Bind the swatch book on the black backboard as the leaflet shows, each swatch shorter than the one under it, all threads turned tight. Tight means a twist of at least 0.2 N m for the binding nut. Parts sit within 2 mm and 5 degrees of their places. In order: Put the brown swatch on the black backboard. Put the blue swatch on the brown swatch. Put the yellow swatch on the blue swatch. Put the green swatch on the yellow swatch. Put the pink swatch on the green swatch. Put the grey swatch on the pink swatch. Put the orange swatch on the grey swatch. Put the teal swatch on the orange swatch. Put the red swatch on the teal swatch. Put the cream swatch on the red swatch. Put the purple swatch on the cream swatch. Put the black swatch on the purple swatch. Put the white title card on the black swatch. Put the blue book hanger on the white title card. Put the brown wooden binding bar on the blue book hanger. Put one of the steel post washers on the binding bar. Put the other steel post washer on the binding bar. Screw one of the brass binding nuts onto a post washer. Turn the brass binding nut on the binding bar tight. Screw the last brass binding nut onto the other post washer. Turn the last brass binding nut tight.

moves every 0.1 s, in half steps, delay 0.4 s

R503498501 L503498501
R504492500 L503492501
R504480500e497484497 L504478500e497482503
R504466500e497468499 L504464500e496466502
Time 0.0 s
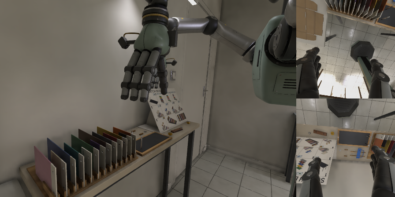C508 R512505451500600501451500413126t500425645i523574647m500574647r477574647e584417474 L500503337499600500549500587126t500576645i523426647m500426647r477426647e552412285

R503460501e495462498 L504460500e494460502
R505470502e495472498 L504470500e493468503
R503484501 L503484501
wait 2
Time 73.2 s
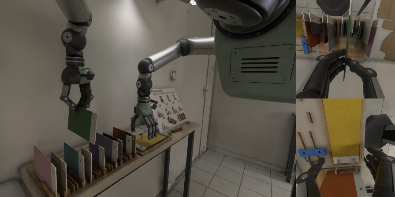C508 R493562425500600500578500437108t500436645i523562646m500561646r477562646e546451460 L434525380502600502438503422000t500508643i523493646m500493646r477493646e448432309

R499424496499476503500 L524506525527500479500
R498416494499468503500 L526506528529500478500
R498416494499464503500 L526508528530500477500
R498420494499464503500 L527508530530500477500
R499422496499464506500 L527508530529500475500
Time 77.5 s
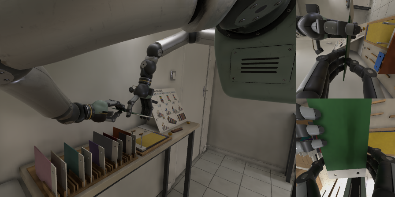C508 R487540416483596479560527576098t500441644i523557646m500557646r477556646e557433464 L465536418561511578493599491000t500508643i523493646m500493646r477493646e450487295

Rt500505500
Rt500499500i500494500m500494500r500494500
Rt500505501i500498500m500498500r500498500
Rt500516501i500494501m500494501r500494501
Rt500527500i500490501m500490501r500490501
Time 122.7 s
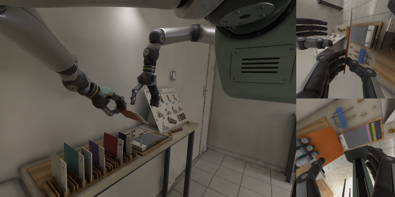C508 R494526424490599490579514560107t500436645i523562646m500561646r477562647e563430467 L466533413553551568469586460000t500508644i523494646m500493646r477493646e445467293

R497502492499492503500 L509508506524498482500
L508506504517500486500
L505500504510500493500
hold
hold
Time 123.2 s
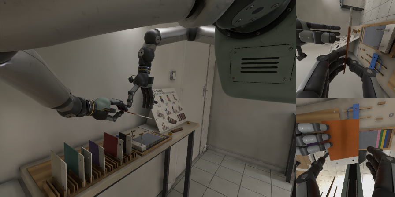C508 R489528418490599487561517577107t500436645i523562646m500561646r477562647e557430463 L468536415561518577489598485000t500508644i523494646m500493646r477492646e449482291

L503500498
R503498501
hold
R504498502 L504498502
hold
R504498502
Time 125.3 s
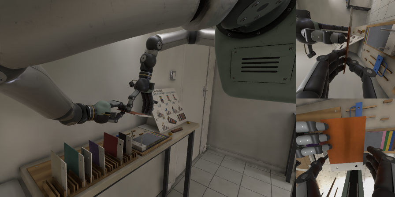C508 R488534417485598484560522577107t500436645i523562646m500561646r477561647e557435465 L468536415562511578493599491000t500508644i523494646m500493646r477492646e450487292

Rt500503500
Rt500500501
Rt500504501i500496501m500495501r500496501
Rt500513501i500492501m500490501r500492501
Rt500523500i500488500m500486500r500488500
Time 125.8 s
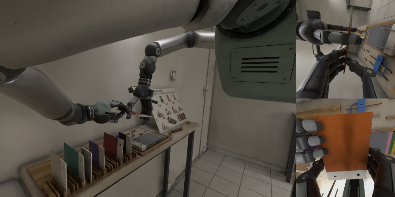C508 R487541416484597484560522577094t500442645i523554646m500554646r477554646e555439465 L468536415562511578493599491000t500508644i523494646m500493646r477492646e450487292

Rt500526499i500487500m500486500r500487500
Rt500525499i500486500m500485500r500486500
Rt500525498i500487500m500486500r500487500
hold
hold
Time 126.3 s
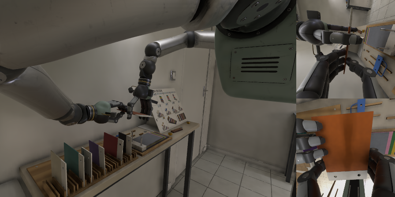C508 R487541416484597484560522577084t500447645i523549647m500549646r477549647e555439465 L468536415562511578493599491000t500508644i523494646m500493646r477492646e450487292

hold
Lt500484492i500511495m500509496r500509496
Lt500495498i500504499m500503499r500503499
Lt500501500i500499500m500499500r500499500
hold
Lm500499500r500499500
Lt500500499i500499500m500499500r500499500
Lt500502500i500497500m500497500r500497500
Lt500506500i500492500m500494500r500494500
Lt500508500i500494500r500495500
Lt500505500
hold
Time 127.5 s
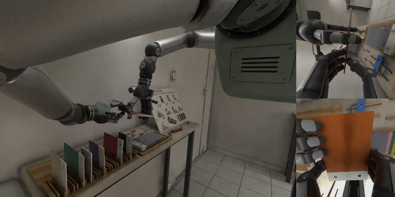C508 R487541416484597484560522577083t500448645i523548646m500548646r477548646e555439465 L468536415562511578493599491002t500510645i523491647m500491646r477490647e450487292

hold
L503498498t500502500i500498499m500498500r500498500
R508500504 L497496492
R512502511500504500500 L490494482i500499500
R514506514500512500500 L480494470493500504500
R514508514501522497500 L474496462488500511500
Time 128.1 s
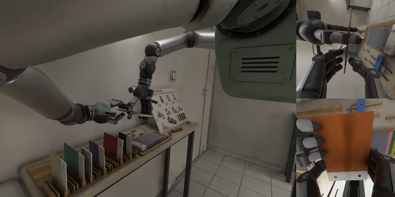C508 R487541416484597484560522577083t500448645i523548646m500548646r477548646e555439465 L468536415562511578493599491014t500517645i523485647m500485646r477485647e450487292

R511508509501530494500 L472498461481500518500
R506508506501534494500 L473502463473500521500
R505510504501536494500 L473504460470502523500
R505510504499538496500 L473506460468502524500e489438498
R505508504499538496500 L473506463469500526500
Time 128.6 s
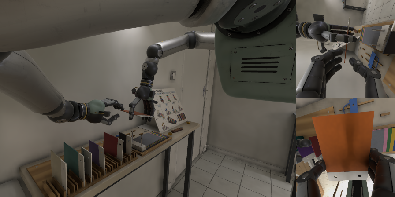C508 R490542419484598486569521569083t500448645i523548646m500548646r477548646e557440467 L463535408561519577488598485017t500518645i523484647m500483646r477483647e450483287

R506508506500538493500 L473504463467500527500
R508510504500536493500 L474506462468502524500
R505510504501536494500 L474506462468502524500
R505508504501536494500e486506490 L474506462469500526500
R505508504501538494500 L474508462469500526500
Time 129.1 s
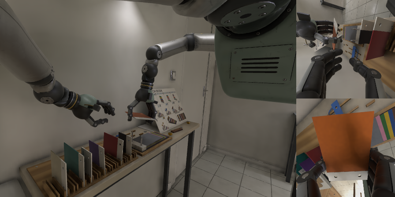C508 R491545421485599491590517541083t500448645i523548646m500548646r477548646e556443467 L454538397552552567468585459017t500518645i523484647m500483646r477483647e448468283

R505508504499538496500 L474510465468500524500
R506508506499536496500 L474510465468500524500
R506508506500536493500 L475510466469500526500
R505510504500536493500 L475512463469502526500
R505510504501536494500 L475512463470502523500e495472542
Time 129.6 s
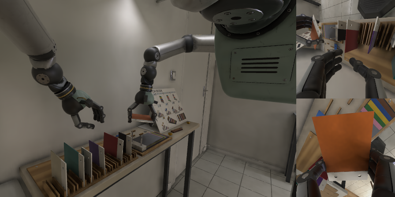C508 R491548422489599496599511507083t500448645i523548646m500548646r477548646e553445465 L446541386537579548451561438017t500518645i523484647m500483646r477483647e447457284

R507508503501536494500 L475512463468500524500e495472542
R505508504501538494500 L475512463469500526500e496476548
R506510506501536494500 L477512465471500525500
R506510506498536494500 L480508475476500518500
R505510504499534496500 L488506482483500514500
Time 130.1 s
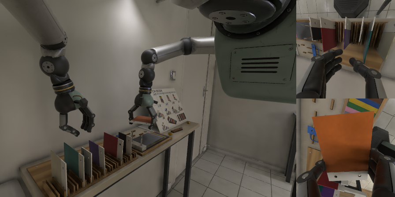C508 R492551423494600499596506472083t500448645i523548646m500548646r477548646e551449464 L437545376518596522440529425017t500518645i523484647m500483646r477483647e446450291

R505522504499528496500
R506532501501518497500 L502500496497500502500
R503534501502510499500
R503528501
R503514501
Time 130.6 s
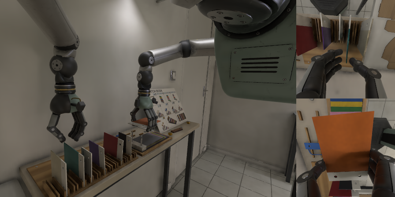C508 R493554424499600500582501442083t500448645i523548646m500548646r477548646e549453463 L431548368500600501438501422017t500518645i523484647m500483646r477483647e445446301

hold
hold
hold
R503500501
hold
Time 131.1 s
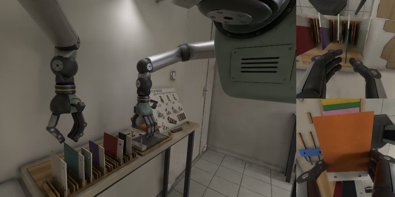C508 R493561425500600501578500437083t500448645i523548646m500548646r477548646e548458462 L431548368500600501438501422017t500518645i523484647m500483646r477483647e445445301

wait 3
L503500501
R503502501 L503504501
R501506502501498502500 L502508499
R501508502504498502500 L502510499
R501508502 L502508499
R503508501 L502508499
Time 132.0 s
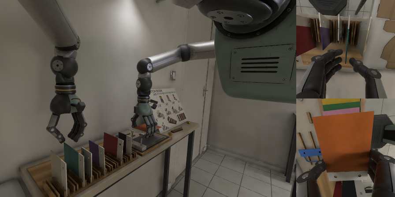C508 R493562425500600501578500437083t500448645i523548646m500548646r477548646e548458462 L431548368500600501438501422017t500518645i523484647m500483646r477483647e445446302

R503510501 L503506501
R503508501 L504502499
R503506501
hold
hold
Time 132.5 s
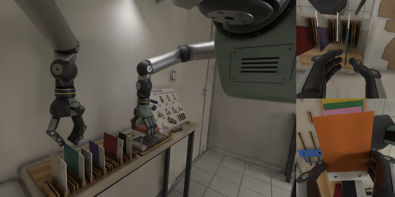C508 R493564425499600502578502438083t500448645i523548646m500548646r477548646e547460461 L431551367501600501438501422017t500518645i523484647m500483646r477483647e445447302

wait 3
L503496501
hold
hold
L503498501
hold
Rt500521500i500489500m500488500r500489500
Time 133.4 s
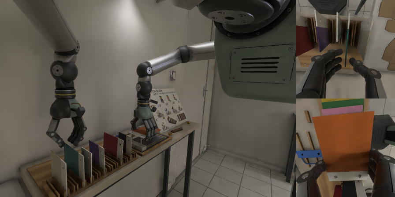C508 R493566425499600502578502438083t500448645i523548646m500548646r477548646e547461461 L431552367500600501438501422017t500518645i523484647m500483646r477483647e445447302

R502500499495500503500t500509500i500496500m500495500r500496500 L503506501
R502502499488500508500t500499500i500500501m500500501r500500501 L503516501t500499500i500502500m500501500r500501500
R503506501481500515500i500501500m500501500r500501500e543512536 L503518501t500496500i500505500m500504500r500505500
R503508501476500521500 L503514501t500495500i500506500m500505500
R503506501477500520500t500501500m500501500r500501500 L506506501t500495500i500506500m500505500r500505500
R502502499483500514500t500500501i500501500m500501500r500501500 L504502499t500495500i500506500m500505500r500505500
R502500499490500507500t500496500i500507500m500507500r500507500 Lt500495500i500506500m500505500r500505500
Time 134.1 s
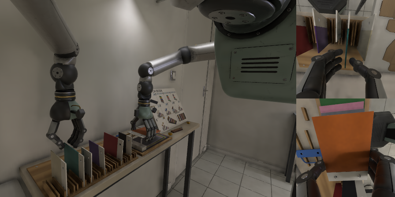C508 R493566424495600496578502438087t500445644i523550647m500550646r477550647e550462463 L431554367501600501438501422017t500518645i523484647m500484646r477484647e445448303

Rt500495500i500508500m500508500r500508500 L502498499500498500500t500495500i500506500m500505500r500505500
R503500498t500496500m500506500r500506500 L502498499t500495500m500505500r500506500
Rt500499500i500502500m500502500r500502500 Lt500498499i500503498m500501499r500501499
R505502497t500501500 Lt500489494i500507496m500505497r500505497
Ri500499500m500499500r500499500 Lt500481489i500511494m500508495r500509495
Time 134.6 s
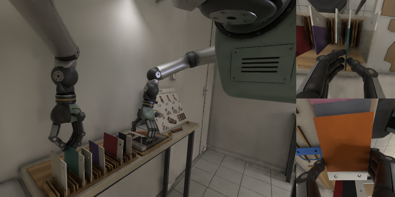C508 R492568424483597482578502437094t500442644i523554646m500554646r477554647e562466472 L431556368500600501438501422003t500512645i523493647m500491647r477491647e444450303

Lt500477486i500514493m500511495r500512494
Rt500499500i500500501m500500501r500501500 Lt500478488
R503492501502500499500t500496500i500504500m500504500r500504500 Lt500479488
R504484502507500496500t500495501m500505500 Lr500511495
R503476501515500487500 L502486499
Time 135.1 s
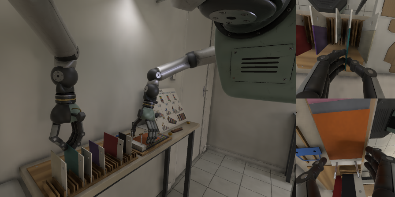C508 R493568424483597482578502437099t500441644i523558646m500558646r477558647e562466472 L431556368500600501438501421000t500509644i523494647m500494645r477493646e444450303

R503472501523500480500i500502500m500502500r500502500 L502472499
R503474501522500478500 L502448499
R503482501518500483500 L502422499e507458496
R503488501511500491500 L503400501
L506392501
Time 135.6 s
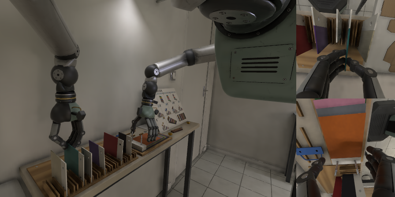C508 R493565424490599489578501437108t500436645i523561646m500562647r477561647e558463470 L431554368500600501438501421000t500509644i523494647m500494645r477494646e445449303

L507410503500500500500e511456495
L505434504502500499500e512456499
L503466501501500497500e508472504
hold
L503498501
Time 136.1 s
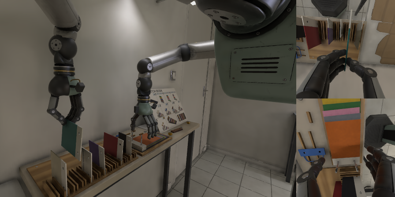C508 R493561425500600500578500437109t500436645i523562647m500562647r477562647e548458462 L431531368500600502438501421000t500509644i523494646m500494646r477493646e446439299

hold
hold
hold
hold
hold
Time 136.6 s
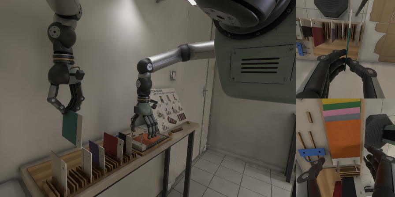C508 R493562425500600500578500437109t500436645i523562647m500562647r477562647e548458462 L431525368502600502438503421000t500509644i523494646m500494646r477493646e448432298

hold
R503482501500498500500
R503462501500494500500
R502438499501484502500e503454501
R501422494499476503500e508438502 L506498501502500499500
R498416494499468506500e509426496 L509500506507500496500
R501420494501464504500e509430492 L516502513513500491500
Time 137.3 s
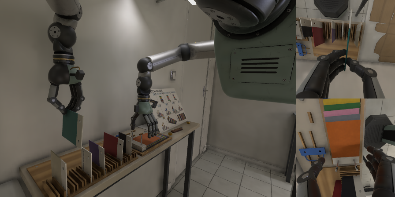C508 R493559425500600499579500438109t500436645i523562647m500562647r477562647e548458462 L431525368502600502438503421000t500509644i523494646m500494646r477493646e448433298

R499418496499464503500e513436494 L522502526520500484500
R498422494498464504500e516444494 L530508533527500479500
R497436495499464506500e514458496 L532508536530500477500
R498454494501464504500 L535508537530500477500
R499474496499464503500 L533508538530500477500
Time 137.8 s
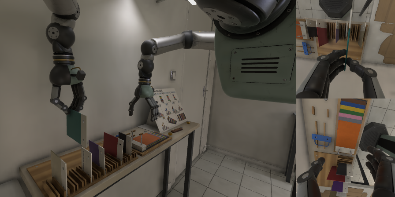C508 R493538423497600499592503462109t500436645i523562647m500562647r477562647e551441462 L434526370507599509439511422000t500509644i523494646m500494646r477493646e448434296

R499488496498464504500 L533508538532500476500
R499496496499464506500 L533508538532500476500
R499498496501464504500 L533510538530500477500
R499498496501464504500 L535510537530500477500
R501498494499464506500 L535510537531500474500
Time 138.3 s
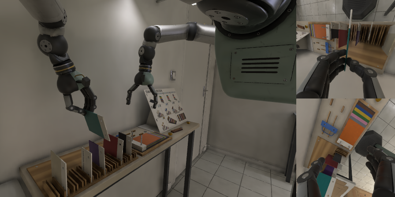C508 R491526422494600497600506495109t500436645i523562647m500562647r477562647e555430461 L442528381527589535445545430000t500509644i523494646m500494646r477493646e447443287

R501496494499464506500e503506505 L536510539531500474500
R499496496499464506500 L536510543532500476500
R499500496499464506500 L539512544532500476500e497548509
R499502496501464504500 L540512545532500476500
R501504497499464503500 L541512547532500476500
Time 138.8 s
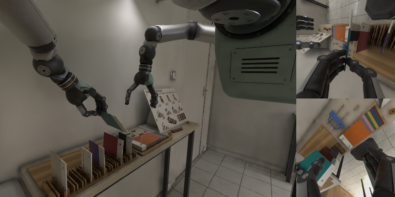C508 R490525420491599494595510529109t500436645i523562647m500562647r477562647e556429462 L451531392545568558458573447000t500509644i523494646m500494646r477493646e447455282

R501504497498464504500 L541512547532500476500
R501506497499466506500 L540510545529498475500
R502506496499466506500 L540510545529498475500
R502504496499472503500 L532508536524500482500
R502502499499482503500 L524506525518500488500
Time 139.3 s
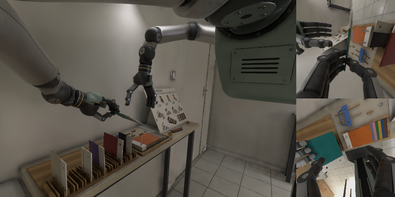C508 R489526419490599490579514560109t500436645i523562647m500562647r477562647e557429462 L461534405558537573477593471000t500509644i523494646m500494646r477493646e447469285

R502500499499492503500 L513500513
hold
hold
R502498499500500500500
hold
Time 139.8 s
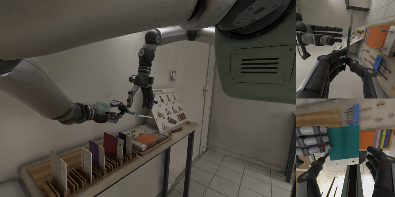C508 R489527418489599487561517577109t500436645i523562647m500562647r477562647e557429463 L469536414562511578493599491000t500509644i523494646m500494646r477493646e449485291

R503500501
hold
L503498501
hold
hold
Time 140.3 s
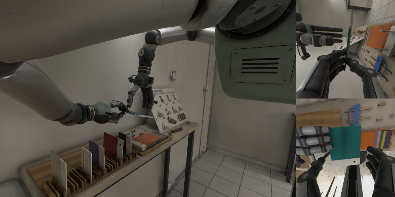C508 R489527418489599487561517577109t500436645i523562647m500562647r477562647e557430463 L469536414562511578493599492000t500509644i523494646m500494646r477493646e449486291

R503508498498500504500t500501500i500499500m500499500
R504520495496500508500 Lt500480489i500515493m500509496r500512495
R504534495496500508500
R501540494496502508500t500502500i500498500m500498500r500498500
R499542491496502505500t500504500i500495500m500495500r500495500
R497536492t500504500i500495500m500495500
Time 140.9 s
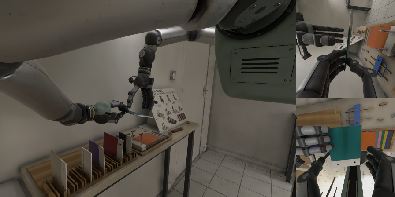C508 R489529418488598486561519577108t500436645i523562647m500562647r477562647e557430463 L469536414562511578493599492000t500509644i523494646m500494646r477493646e449486292

R497526495t500504500i500495500m500495500r500495500
R501514497i500495500m500495500r500495500
R502506499t500502500
Rt500503500r500497500
Rt500503500
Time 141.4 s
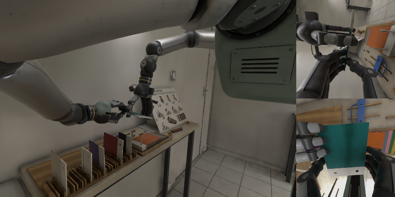C508 R488539416484597483560523576100t500440645i523557646m500557646r477558647e557438466 L469536415562511578493599492000t500509644i523495646m500494646r477493646e449486292

Rt500501500i500498500m500498500
Rt500509501i500494501m500494501r500495501 Li500513493r500513493
Rt500518501i500489501m500489501r500490501
Rt500526499i500487500m500487500r500486500
R504498499t500524499m500488500
Rt500525499i500486500m500486500r500486500
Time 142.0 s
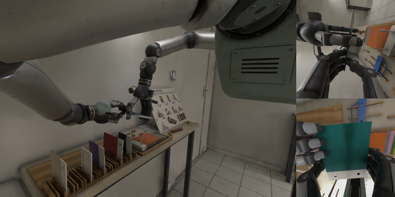C508 R487541416483597483560524576092t500443645i523553646m500553646r477553647e556440465 L469536414562511578493599492000t500509644i523495646m500494646r477493646e449486292

Rt500524498i500487500m500486500r500487500
hold
hold
L502498499500500500500t500485492i500511495m500507497r500509496
Lt500495498i500504498m500502499r500503499
Lt500501500i500499500m500499500r500499500
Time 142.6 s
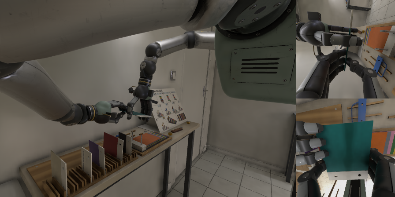C508 R487541415483597483560524576083t500448645i523548646m500548646r477549646e556440465 L469536415562511578493599492000t500509644i523495646m500494646r477493646e449486292

hold
Li500499500m500499500r500499500
Lt500500499m500499500
Lt500502500i500497500m500497500r500497500
L503498501t500506500i500494500m500495500r500495500
Lt500507500i500493499m500495500r500495500
Lt500505500m500496500r500496500
Lt500502501i500497500m500497501
hold
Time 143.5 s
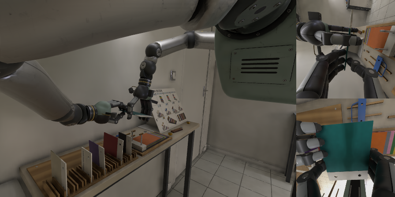C508 R487541416483597483560523576083t500448645i523548646m500548646r477548646e556440465 L469536414562511578493599492004t500512644i523492647m500491646r477490646e450486292

R503498501 L502498499t500501500i500498500m500497500r500498500
R507500507 L497496492t500501500i500498500m500498500
R511502512500502500500 L490494482
R514506514499512498500 L486492476493500504500
R513508513501522497500 L485494474488500511500
R511508509499530496500 L488500479480500516500e488450493
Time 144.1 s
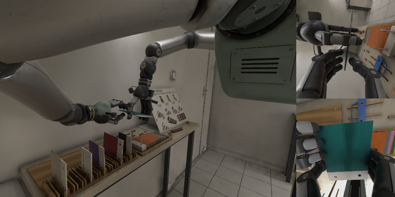C508 R487541416483597483560524576083t500448645i523548646m500548646r477548646e556440465 L469536414562511578493599492014t500517645i523485646m500485647r477485646e450486292

R506508506498534494500 L494504484473500521500
R506510506500536493500 L494504487469500526500
R506510506501536494500e487504492 L496506486468500524500
R506508506501536494500 L496506486468500524500
R506508506501536494500 L497506485469502526500
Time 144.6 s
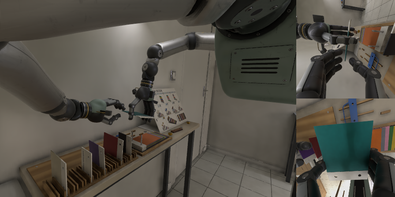C508 R490543419483597485572522566083t500448645i523548646m500548646r477548646e558441467 L465535409560522577486598483016t500518645i523484646m500484646r477484646e448479287

R507508503500538493500 L497506488469502526500
R505508504500536493500 L498506489468500524500
R506510506501536494500 L498506489468500524500
R506510506501536494500 L497508488469500526500
R506508506500536493500 L498510489469500526500
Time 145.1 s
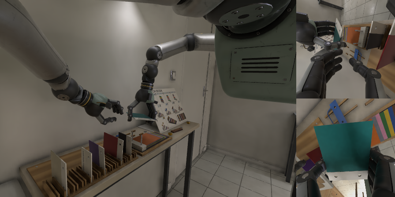C508 R491546420485598491591517538083t500448645i523548646m500548646r477548646e556443466 L462538405551555566466583457016t500518645i523484646m500484646r477484646e446465288

R505508504500536493500 L498510489468500524500
R506508506501538494500 L498510489468500524500e499460566
R506508506501536494500 L498512489471500525500e502462568
R506510506500536493500 L498512489471500525500
R505510504500538493500 L498512487468500524500
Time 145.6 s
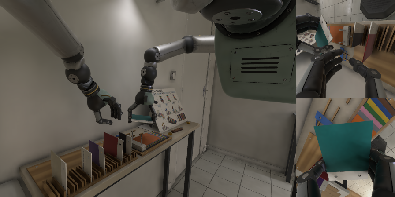C508 R492549422489599495599511504083t500448645i523548646m500548646r477548646e553447465 L460541401535581546449558436016t500518645i523484646m500484646r477484646e444455297

R505508504501536494500 L498510489468500524500
R505508504501536494500 L498512489471500525500
R506508506500536493500 L499510491476500518500
R505510504499534496500 L501506494485500513500
R504522502499526496500 L502502496491500508500
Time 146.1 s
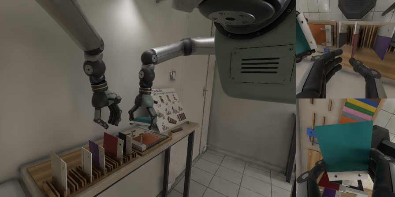C508 R492552423494600499595505469083t500448645i523548646m500548646r477548646e551450464 L458545397515597520440525424016t500518645i523484646m500484646r477484646e445446314

R504534502501518497500e491520494
R503534501502510499500
R503528498
R502514499 L502498499
hold
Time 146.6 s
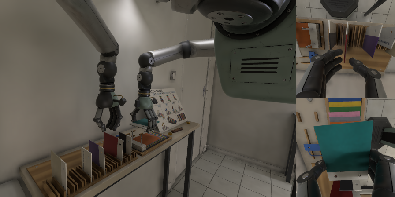C508 R493556425499600499581500441083t500448645i523548646m500548646r477548646e549455463 L457548395500600501438501421016t500518645i523484646m500484646r477484646e449443329

hold
hold
hold
hold
R502498499 L502500499
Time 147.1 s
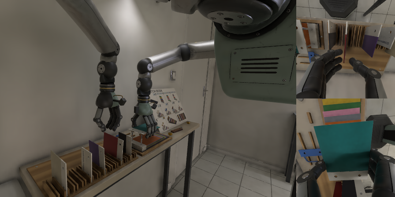C508 R493562425500600500578500437083t500448645i523548646m500548646r477548646e548458462 L457548395500600501438501421016t500518645i523484646m500484646r477484646e449442329

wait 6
R502500499 L502500499
R501504497 L503504501
R502508499501500502500 L504508502
R500508500 L504510502
R500508500499502503500 L504510502
R502508499 L506508501
